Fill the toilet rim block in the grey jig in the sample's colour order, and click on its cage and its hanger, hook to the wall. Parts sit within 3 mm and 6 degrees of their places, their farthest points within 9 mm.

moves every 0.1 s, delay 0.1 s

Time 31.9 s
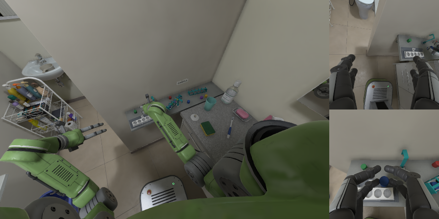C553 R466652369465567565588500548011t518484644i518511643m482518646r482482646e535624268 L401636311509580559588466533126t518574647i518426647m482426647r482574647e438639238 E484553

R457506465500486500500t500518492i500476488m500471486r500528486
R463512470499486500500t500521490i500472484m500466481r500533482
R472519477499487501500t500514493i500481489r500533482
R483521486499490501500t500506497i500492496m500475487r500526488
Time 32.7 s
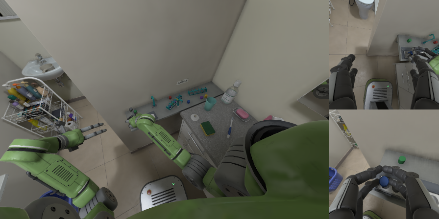C553 R444663351447567551570500572000t518489643i518505641m482517645r482482645e533626266 L402636311509580559588466533126t518574647i518426647m482426647r482574647e438639238 E484553

Rt500505498i500493497m500484494r500516494
Rt500518492i500477488m500472486r500528487
Rt500521490i500473484m500466481r500533482
Rt500513493i500482489m500467482r500532483
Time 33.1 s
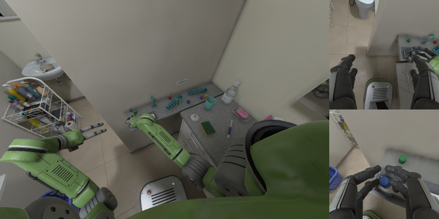C553 R443663351447568551569500572007t518486643i518509642m482517645r482482645e533626267 L402636311509580559588466533126t518574647i518426647m482426647r482574647e438639238 E484553

Rt500505498i500493497m500475488r500525489
R502501500t500498501i500502502m500484494r500515495
R504503500t500491503i500511505m500494498r500505498
R505505501t500488504i500515506m500499500r500501500
R505506501t500494502i500509503m500495498r500505498
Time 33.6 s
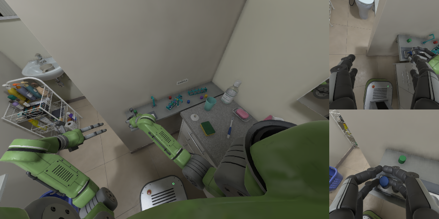C553 R444664352447568551569500572000t518489642i518505641m482517645r482482645e533627267 L402636311509580559588466533126t518574647i518426647m482426647r482574647e438639238 E484553

R503507500t500507497i500492496m500483493r500517493
R502507499t500519492i500475487m500471485r500530486
R501505499t500520490i500472484m500467481r500534482
Rt500513494i500482490m500467482
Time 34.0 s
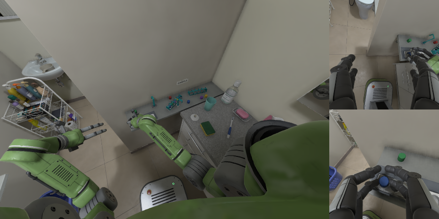C553 R445666352447568551569500572006t518487643i518509642m482517645r482482645e534627266 L401636311509580559588466533126t518574647i518426647m482426647r482574647e438639238 E484553

Rt500505497i500492496m500475488r500525488
Rt500499501i500501501m500484494r500516494
Rt500492503i500511504m500494498r500506498
Rt500491503i500512505m500496499r500504499
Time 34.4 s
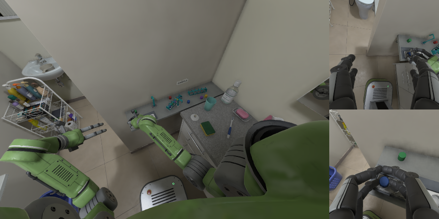C553 R445667352447568551569500572000t518491641i518503640m482516645r482483645e534627266 L402636311509580559588466533126t518574647i518426647m482426647r482574647e438639238 E484553

Rt500486503i500518505m500503500r500497500
R501498500t500483503i500521504m500512501r500488501
Rt500484502i500520502m500515501r500486501
R502494500500502500500m500513501r500487501
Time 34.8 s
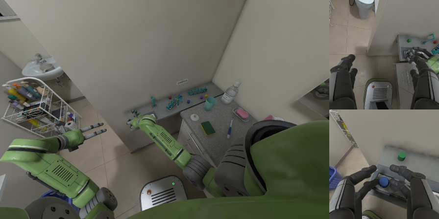C553 R445667352447568551569500572035t518473646i518524646m482523646r482476646e534627266 L401636311509580559588466533126t518574647i518426647m482426647r482574647e438639238 E484553

R504488501500503500500t500496500r500493500
R513482506500506500500m500503500r500497500
R527480515499510500500t500501500i500500501
R539480522498513500500
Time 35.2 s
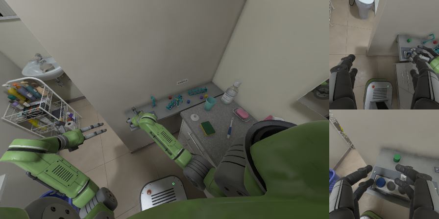C553 R447663353449568553572500569051t518466646i518534646m482533647r482467646e534626266 L402636311509580559588466533126t518574647i518426647m482426647r482574647e438639238 E484553

R545482526498513500500i500499500
R548486528499513500500
R549486529499513500500
R549486528499514499500
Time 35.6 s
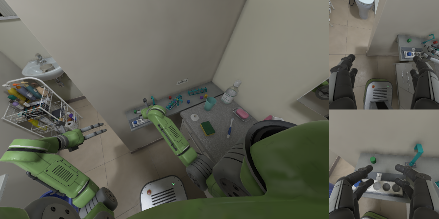C553 R467655365460569560584502554050t518467646i518533646m482533647r482467646e536624266 L401636311509580559588466533126t518574647i518426647m482426647r482574647e438639238 E484553

R549486528498514499500
R549486528498514499500
R548487528499513499500
R549488528499513499500
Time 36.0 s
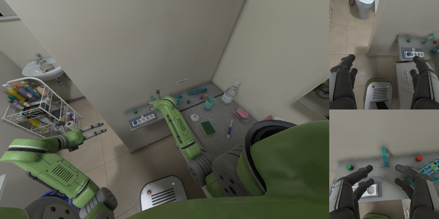C553 R487650377472571565593503537050t518467646i518533646m482533647r482467646e537622268 L401636311509580559588466533126t518574647i518426647m482426647r482574647e438639238 E484553

R550490527499514500500
R551491526499514500500
R552494525499514499500
R552496524499514499500
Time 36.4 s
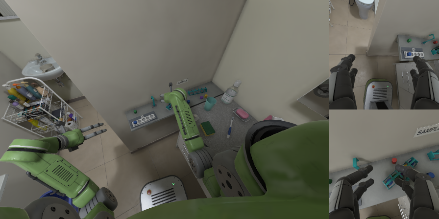C553 R508646389485572567598503519050t518467646i518533646m482533647r482467646e538620274 L401636311509580559588466533126t518574647i518426647m482426647r482574647e438639238 E484553

R552499523499514499500
R553501522498514500500
R553503522498513500500
R553505521499513499500
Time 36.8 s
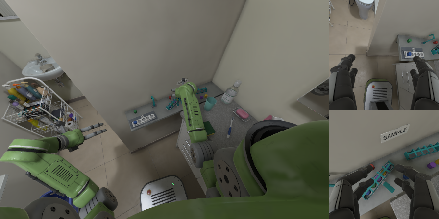C553 R530646399498574567600504499050t518467646i518533646m482533647r482467646e540618281 L401636311509580559588466533126t518574647i518426647m482426647r482574647e438639238 E484553

R553508520499514499500
R553510518499514499500
R553510518499513499500
R553510518499513499500
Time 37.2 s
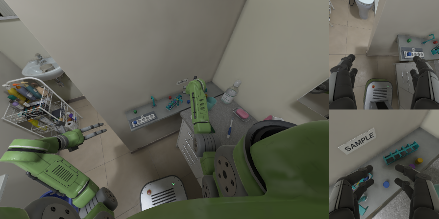C553 R552650407511576565598502481050t518467646i518533646m482533647r482467646e543616289 L401636311509580559588466533126t518574647i518426647m482426647r482574647e438639238 E484553

R553510518499513499500
R554510519499513500500
R553510519499514500500
R549512517499513499500
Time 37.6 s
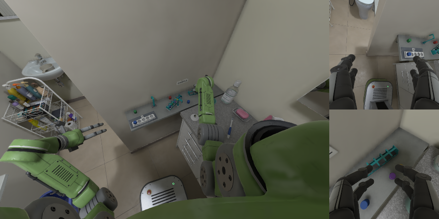C553 R574654415522577560593502463050t518467646i518533646m482533647r482467646e549614300 L401636311509580559588466533126t518574647i518426647m482426647r482574647e438639238 E484553

R543517514499513499500
R532519510499511499500
R517517506500508499500
R505513502500505499500
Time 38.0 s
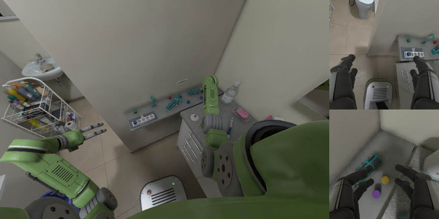C553 R590661420532578553585500448050t518467646i518533646m482533647r482467646e554610310 L401636311509580559588466533126t518574647i518426647m482426647r482574647e438639237 E484553

R500506499
R499501498
hold
hold
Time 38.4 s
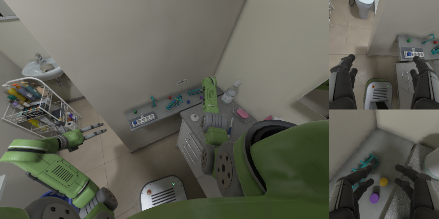C553 R591664421534578552584500445050t518467646i518533646m482533647r482467646e555610312 L401636311509580559588466533126t518574647i518426647m482426647r482574647e438639238 E484553

hold
hold
R499499499
R498499499
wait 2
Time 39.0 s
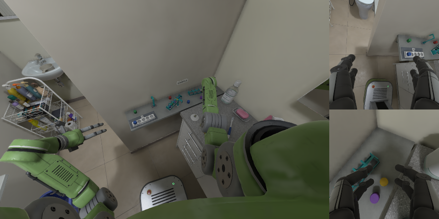C553 R591664421534578552584500445050t518467646i518533646m482533647r482467646e554610312 L401636311509580559588466533126t518574647i518426647m482426647r482574647e438639238 E484553

hold
R500506499t500505500i500495500m500495500r500505500
R499512499500499501500t500511500i500489500m500489500r500510500
R499512499t500512500i500488500m500488500r500511500
R500507499t500511500i500488500m500488500r500511500
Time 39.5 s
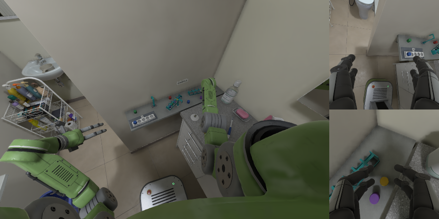C553 R591667421534578552584500446041t518472646i518529646m482529647r482471646e554611312 L401636311509580559588466533126t518574647i518426647m482426647r482574647e438639238 E484553

Rt500505500i500495500m500495500r500504500
Rt500503500i500496500m500495500r500504500
Ri500499500m500498500r500501500
Rt500506498i500491497m500491497r500509498
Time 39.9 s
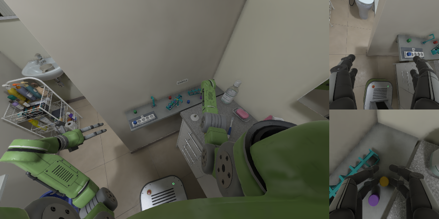C553 R591669421533578553584501446021t518482646i518519646m482519647r482479646e555611312 L401636311509580559588466533126t518574647i518426647m482426647r482574647e438639238 E484553

Rt500512495i500482493m500482492r500518493
Rt500516493i500478490m500477489r500523490
Rt500495502i500506503m500500501r500502501
hold
